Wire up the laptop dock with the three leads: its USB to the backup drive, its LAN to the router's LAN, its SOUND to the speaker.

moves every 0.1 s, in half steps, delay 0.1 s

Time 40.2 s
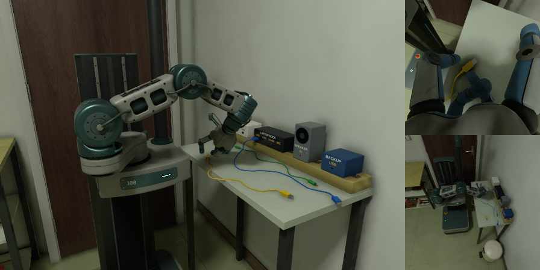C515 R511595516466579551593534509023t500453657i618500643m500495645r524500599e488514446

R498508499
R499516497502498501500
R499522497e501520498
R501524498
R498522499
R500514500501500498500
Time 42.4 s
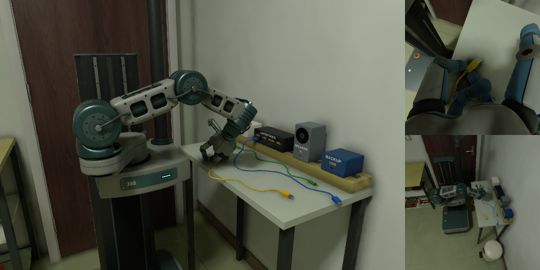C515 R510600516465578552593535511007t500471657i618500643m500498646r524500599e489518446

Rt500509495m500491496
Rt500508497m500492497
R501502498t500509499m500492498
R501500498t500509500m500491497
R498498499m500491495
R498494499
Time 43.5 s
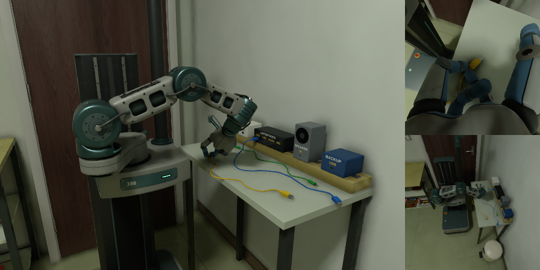C515 R510595515466578552594534510000t500477657i618500643m500488643r524500599e487513445

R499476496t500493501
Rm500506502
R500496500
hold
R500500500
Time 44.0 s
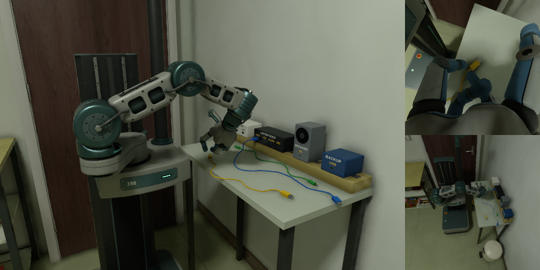C515 R510591515466578552594534510005t500470658i618500643m500494645r524500599e487511444

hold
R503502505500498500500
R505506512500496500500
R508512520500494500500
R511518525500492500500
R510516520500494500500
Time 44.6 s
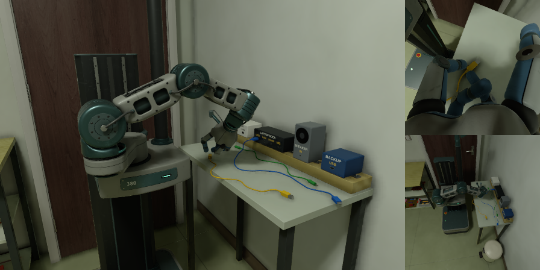C515 R511592518464578551593534514005t500470658i618500643m500494645r524500599e490513446

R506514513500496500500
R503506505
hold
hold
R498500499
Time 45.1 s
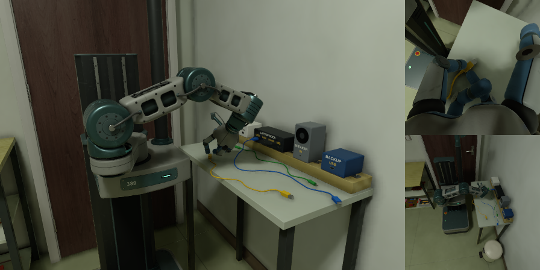C515 R513595520463578550593534516005t500470658i618500643m500494645r524500599e494516448

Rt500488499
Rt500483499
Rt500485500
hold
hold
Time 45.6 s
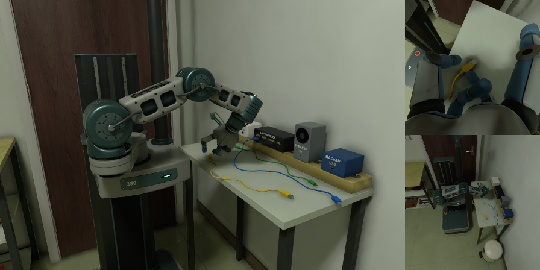C515 R513595520463578550593534516023t500453658i618500643m500494645r524500599e494516448

hold
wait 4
R500508500e503512503
R500516500e503518503
R500524500500498500500
R499526502
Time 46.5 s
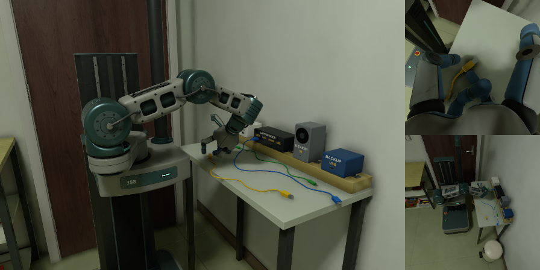C515 R513597520462578550593534516023t500453658i618500643m500495645r524500599e494517448

R501520503500500500500
R500514500
R501508498
hold
Rm500501501
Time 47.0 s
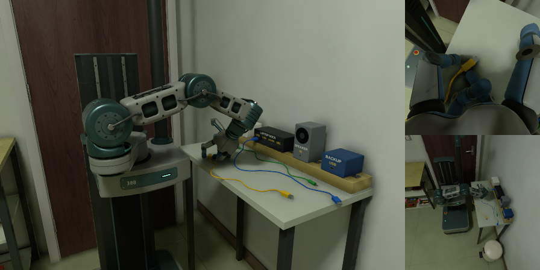C515 R513601520462578549592534516022t500453658i618500643m500494644r524500599e495520449

Rm500502502
Rt500512500m500503503
Rt500517500m500504504
Rm500504505
Rt500509499m500505505
Rt500512498
Rt500515497m500504503
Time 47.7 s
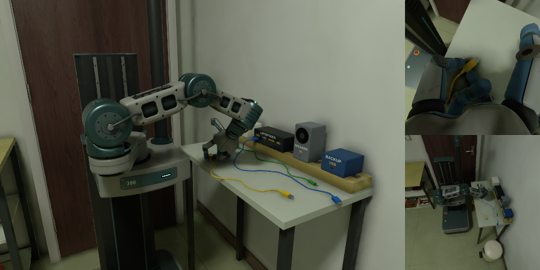C515 R513601520462578549592535517010t500466658i618500643m500495646r524500599e495520449

Rt500517495m500504501
Rt500518494m500502500
Rt500517492m500500498
Rt500515492m500497497
Rt500513492m500493495
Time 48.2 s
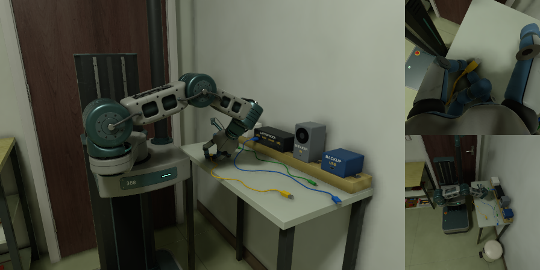C515 R512600520461578549592535517007t500472657i618500643m500498646r524500599e495520449

Rt500510493m500490495
Rt500509495m500492497
Rt500508497m500492498
R500502500t500509498m500492498
R500500500t500510500
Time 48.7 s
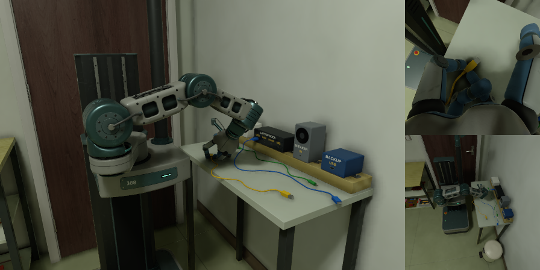C515 R513601520462578549592535517007t500469656i618500643m500495646r524500599e495520449

R498498499t500512500
R498494499
R498486499
R501476498
R499468496
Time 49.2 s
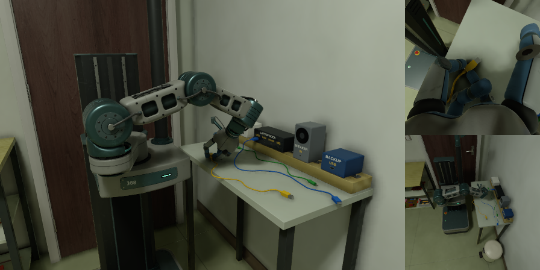C515 R513598520462578549592534516007t500470660i618500643m500496648r524500599e494518448

R499464496
R499468496
R501476498
R501488498
hold
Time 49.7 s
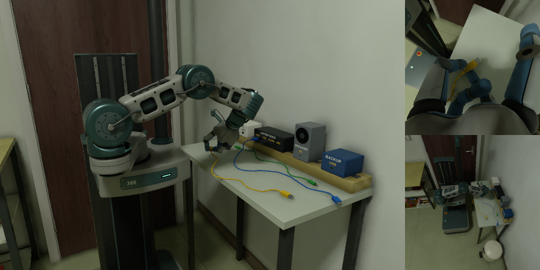C515 R513591519462578549593534516007t500470660i618500643m500496648r524500599e493514447

hold
hold
R503498505500504500500
R506498513500510500500
R513496523500520500500
R521496532500528500500e485502508
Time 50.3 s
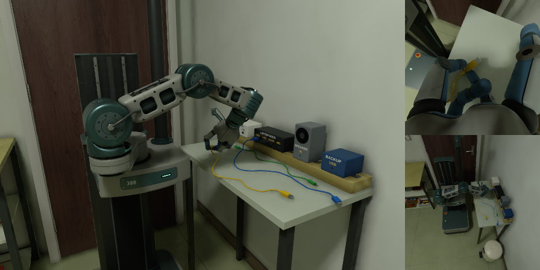C515 R514591521465578551593534512007t500470660i618500643m500496648r524500599e493513447

R525494540502532501500
R524494542502534501500
R524494543503536499500
R524492543501536498500
R524492543501538498500e477476520
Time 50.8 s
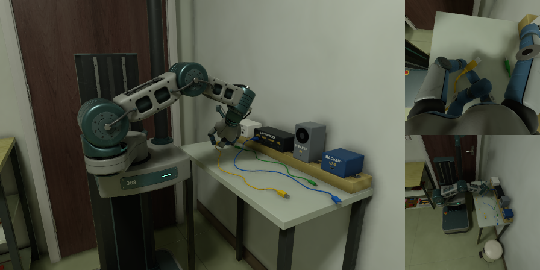C515 R521589533483578561592535481007t500470660i618500643m500496648r524500599e487512451

R522492543502538501500e483470520
R520494542503536499500e483468520
R520494542501536498500e482474524
R519494544501536498500e483476526
R521496545501536498500e487476527
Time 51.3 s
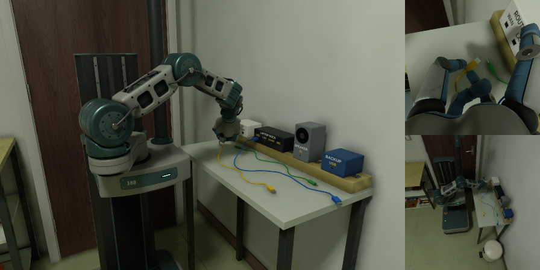C515 R528587544504577564580535452007t500470660i618500643m500496648r524500599e483505457

R524498543501536498500e492482531
R528498545501536498500e495490534
R533498542501532498500e505496535
R534498536501526498500e511496531
R529498526500516500500e515502524
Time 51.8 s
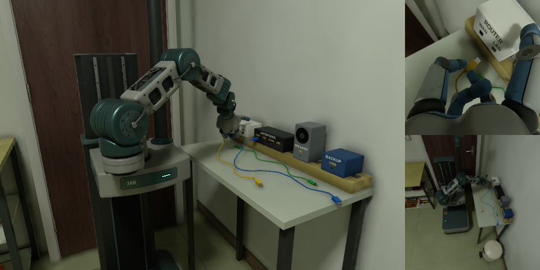C515 R536587555522577560563535431007t500470660i618500643m500496648r524500599e484502465

R520498517500508500500e514500515
R511500506501504498500
hold
R500500500
hold
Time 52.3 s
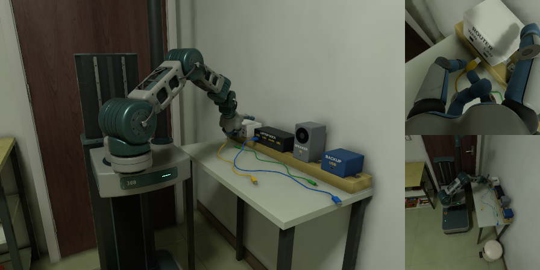C515 R539587557525576559561535429007t500470660i618500643m500496648r524500599e486502467

hold
R502500501
R508500502501500498500e509498505
R513502506501502496500e508496507
R515502507503502497500e509498505
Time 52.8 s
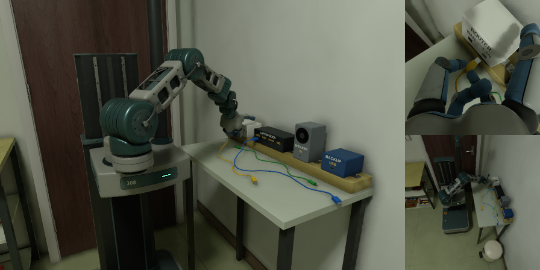C515 R540587558526576559561535429007t500470660i618500643m500496648r524500599e486502468

R513502506e511504506
R513500506501500498500e509504505
R513500506
R509500505
R508500502
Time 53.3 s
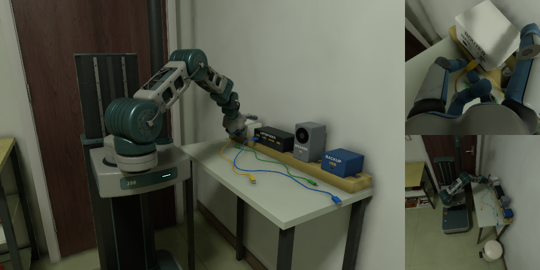C515 R543587559528575560561535429007t500470660i618500643m500496648r524500599e489503469

R508498502
hold
hold
hold
Rt500517495m500502498
Rt500525491m500504499
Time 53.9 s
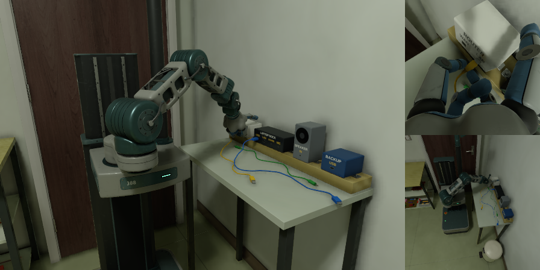C515 R544587560527575560561534429007t500470660i618500643m500495648r524500599e490503469

Rt500526489m500505499
Rt500527487m500497495
Rt500528484m500488490
R509500499t500528483m500488493
hold
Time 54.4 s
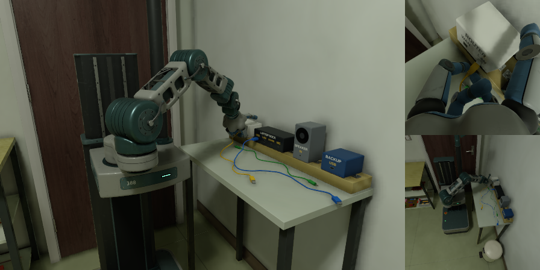C515 R543587560527575560562534429007t500479658i618500643m500505648r524500599e490503470

hold
Rt500501499
hold
hold
Rt500509496
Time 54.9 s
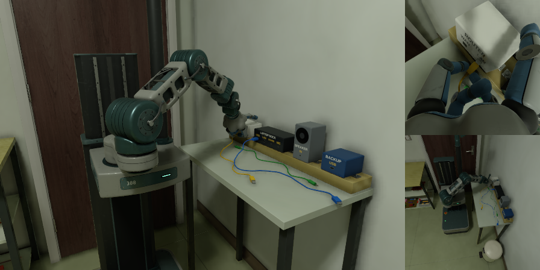C515 R544587560527575560562534429008t500475659i618500643m500502647r524500599e490503469

Rt500515493m500491494
Rt500520491m500491494
R505500504
R506500506t500506498
R510500508t500510497
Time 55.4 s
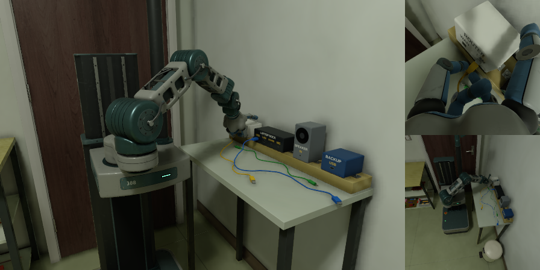C515 R544587560527575560562534429007t500475659i618500643m500501647r524500599e490504470

R513500511t500514496
R517500512t500520493m500491494
R522500511t500524490m500490494
R518502510t500527486
R515500507
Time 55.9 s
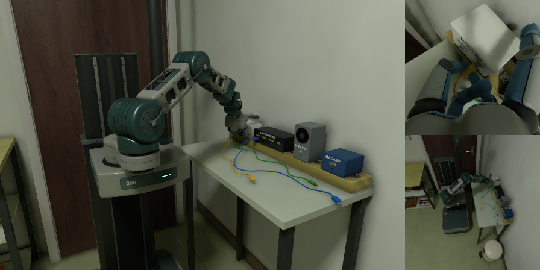C515 R546587562527575560561535429006t500476660i618500643m500501647r524500599e492505471

hold
hold
hold
R504502499
R501502498
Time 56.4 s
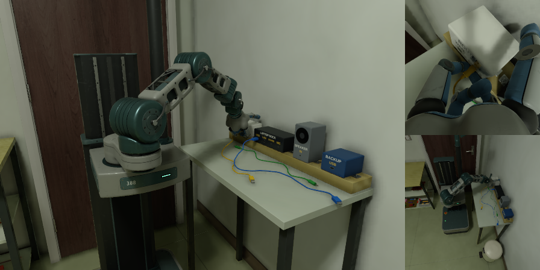C515 R547587563527575560561535429006t500477659i618500643m500502648r524500599e492505472

R499502496
R497502495
hold
R497504495
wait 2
Rt500485499m500490495
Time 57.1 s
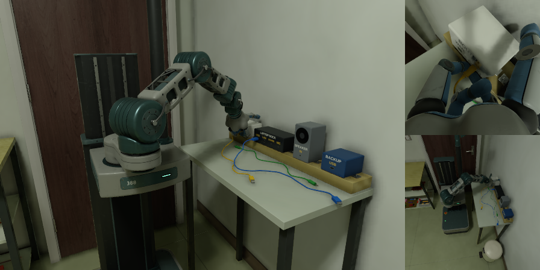C515 R547587563528575560561535429006t500477659i618500643m500503648r524500599e492505471

Rt500489496m500490496
Rt500490496m500491497
Rt500489495m500491496
R495498503t500483498m500489493
Rt500480502m500488491
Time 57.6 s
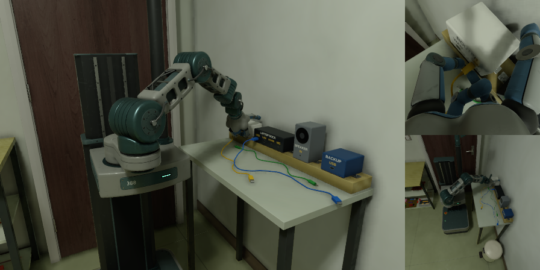C515 R547588561528575560561534428016t500461654i618500643m500496647r524500599e492505471

Rt500490504m500489489
Rt500498504m500492492
Rt500503502m500495493
Rm500497495
Rm500499496
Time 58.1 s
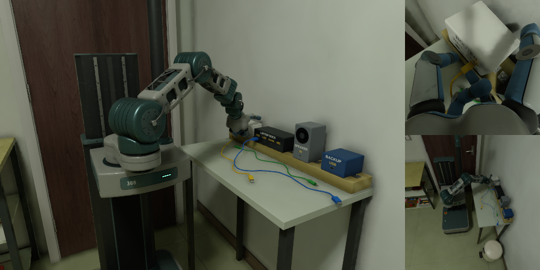C515 R548588561528575560561534428025t500449658i618500643m500493644r524500599e492505471

Rm500499497
R492496504m500499498
R490488499m500497499
R487480489500500500500m500495499
R485472470500506500500m500493499
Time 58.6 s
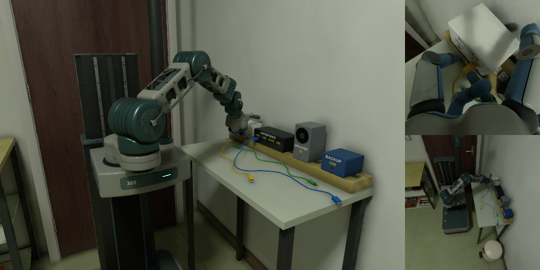C515 R546586561528575560561535429026t500449658i618500643m500495644r524500599e490503470

R484468446499514502500
R487474424499524502500t500502499m500500501e458450461
R493484412499532502500m500503501e460444462
R499498405497536501500t500502499m500504501e467446466
R502506404497538503500t500501500e472456470
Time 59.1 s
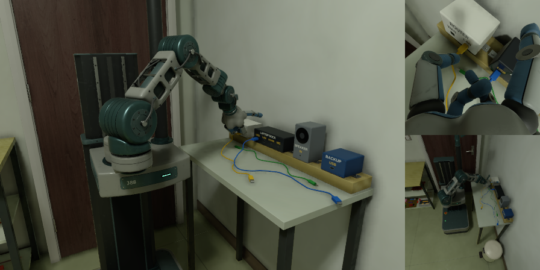C515 R544580544538575554546535418022t500451658i618500643m500492644r524500599e482493462

R504508404497540503500t500501500e478462476
R506508405499540502500e480470479
R506508405497540501500e481476481
R504508403497540503500e481482481
R504508404499540504500
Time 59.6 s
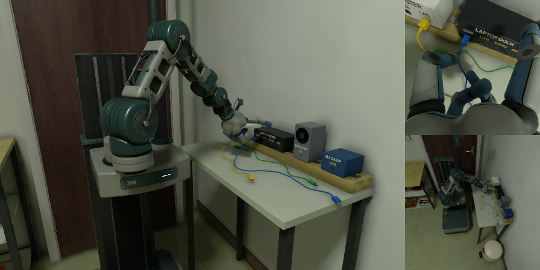C515 R545583515554577535510535407023t500452658i618500643m500494645r524500599e475483454

R504506404499540502500
R504502404499540502500
R503502406499538504500
R502500415499534502500
R501502427497530501500
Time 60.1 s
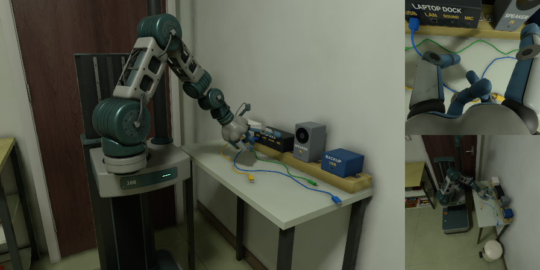C515 R546583490561578515477535409023t500452658i618500643m500494645r524500599e469481448

R501500450497520501500
R501500471499512502500
R500500487500506500500
hold
R500500500
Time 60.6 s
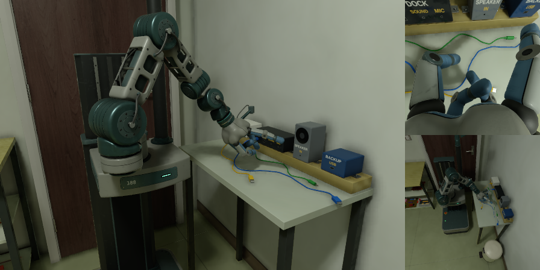C515 R546583482562578508467535412023t500452658i618500643m500494645r524500599e468480447

hold
hold
B494500500
B484500500
B473500500
B463500501
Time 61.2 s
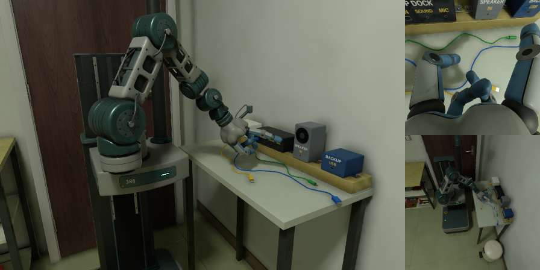C515 R544584488562578508467535412023t500452658i618500643m500494645r524500599e465480453

B453500501
B446500501
B440500501
B436500501
B434500501
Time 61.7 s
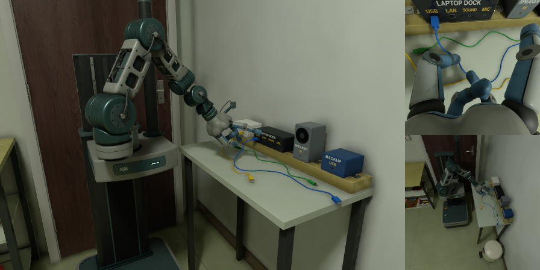C515 R530584515562578508468535412023t500452658i618500643m500494645r524500599e452480480

B434500501
B437500501
B441500500
B447500500
B454500500
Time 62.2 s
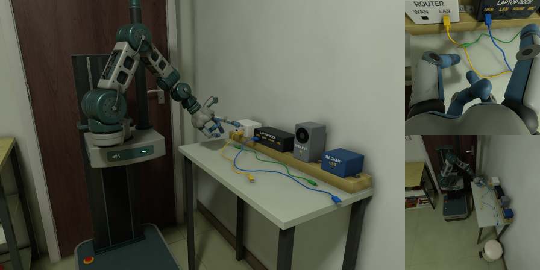C515 R515583545562578508468534412023t500452658i618500643m500494645r524500599e437480509

B463500500
B474500500
B485500500
hold
hold
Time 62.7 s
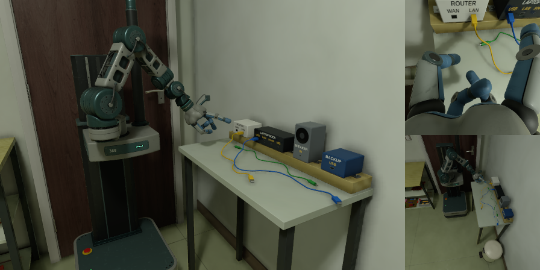C515 R509583556562578508468534412023t500452658i618500643m500494645r524500599e432480521

hold
hold
hold
hold
R503500492500502500500
R506502481500506500500
